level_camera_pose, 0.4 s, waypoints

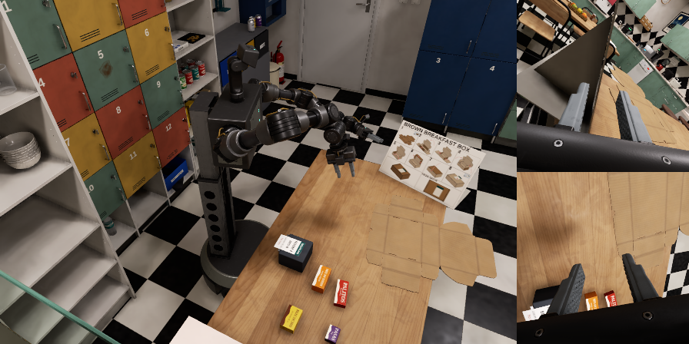R 331 986 1154, 30 95 -11, 91 -32 -27, 47. L 626 1165 1640, 69 9 -72, -60 -48 -64, 35. Base. Camera 1305, -2 64 77, 100 3 0
R583747539530595489591468473047 L657791660569509428440452436035 B500500500

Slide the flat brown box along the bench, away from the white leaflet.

R586759517537592486569463438034 L644793640571528435446462425026
